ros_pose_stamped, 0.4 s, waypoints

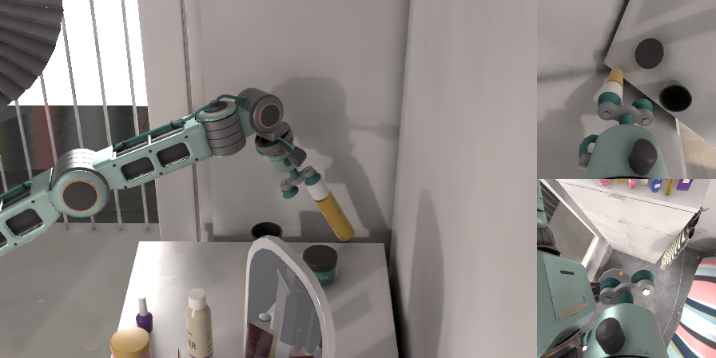R 377 -77 239, 9 56 -82, 99 -17 -1, 40. L 426 868 160, 21 36 -91, -44 -79 -42, 0. Camera 1395 -118 1091, -61 57 -55, 69 73 -1
right_pose: {position: {x: 0.3770, y: -0.0769, z: 0.2394}, orientation: {x: -0.731, y: -0.614, z: -0.223, w: 0.196}}
right_gripper: {position: 0.0400}
left_pose: {position: {x: 0.4261, y: 0.8681, z: 0.1601}, orientation: {x: -0.945, y: 0.247, z: -0.059, w: 0.207}}
left_gripper: {position: 0.0000}

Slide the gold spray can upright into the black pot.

right_pose: {position: {x: 0.3766, y: -0.0784, z: 0.2394}, orientation: {x: -0.731, y: -0.614, z: -0.224, w: 0.196}}
left_pose: {position: {x: 0.4014, y: 0.8196, z: 0.2110}, orientation: {x: -0.948, y: 0.248, z: -0.054, w: 0.191}}
